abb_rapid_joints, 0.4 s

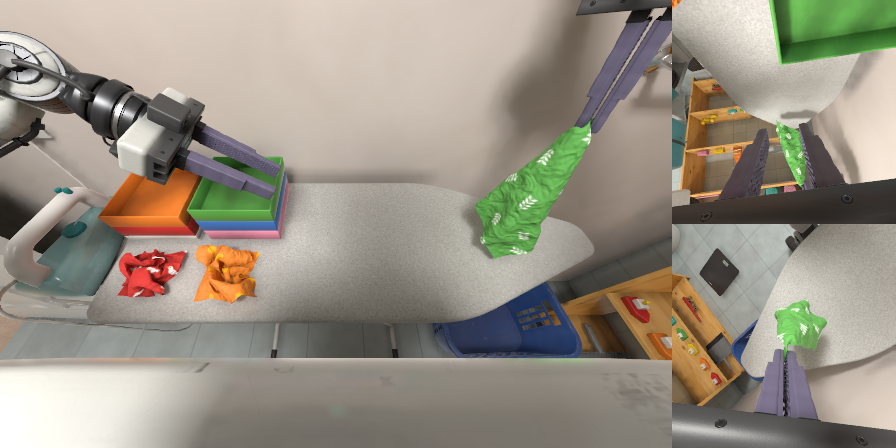R joints 134 45 -119 80 -65 113 76, 442 -359 1168, -18 -15 -97, 71 66 -24, 3. L joints 71 65 -62 113 -54 64 -50, 411 110 1086, 0 -82 -58, 100 0 0, 40. Torso joints 384. Base. Head 0 55. Camera 142 0 1342, 57 0 -82, 0 -100 0
T_ROB_R: MoveAbsJ [133.5,45.0,-118.9,79.8,-64.6,113.0,75.9], vmax, fine, tool0;
T_ROB_R: g_MoveTo 2.9;
T_ROB_L: MoveAbsJ [71.0,65.1,-62.0,112.8,-53.5,64.0,-49.6], vmax, fine, tool0;
T_ROB_L: g_MoveTo 40.2;
Set_torso [384.3];
Set_base [0.0,0.0,0.0];
Set_head [0.0,54.9];

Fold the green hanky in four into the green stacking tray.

T_ROB_R: MoveAbsJ [134.5,43.1,-115.5,76.8,-55.3,112.7,89.7], vmax, fine, tool0;
T_ROB_R: g_MoveTo 5.8;
Set_base [0.2,0.0,0.0];
